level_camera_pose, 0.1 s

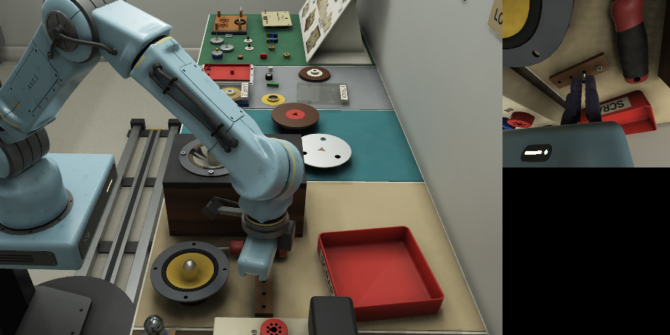R 18 601 542, 0 100 -1, 26 1 97, 7. Base. Camera 641, 0 60 80, 100 1 0
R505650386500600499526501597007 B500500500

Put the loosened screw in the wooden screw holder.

R505651386500600500527500596005
